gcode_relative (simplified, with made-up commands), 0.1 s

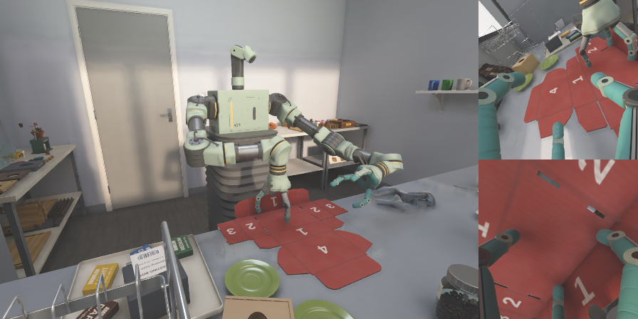R 492 -52 809, -1 0 -100, -100 0 1, 115, tips 0 -66 147, 57 33 147, -57 33 147. L 629 144 910, 8 -97 -22, -100 -8 -3, 100, tips 0 58 147, 50 -29 147, -50 -29 147. Base. Camera 1175 -491 1238, -88 38 -27, 40 92 -2

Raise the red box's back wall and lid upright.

T1 G91 G1 X0.0 Y0.0 Z0.0 A0.0 B0.0 C0.0 S114.6
T2 G91 G1 X7.3 Y-0.3 Z-4.8 A-1.6 B2.7 C2.2 S100.7
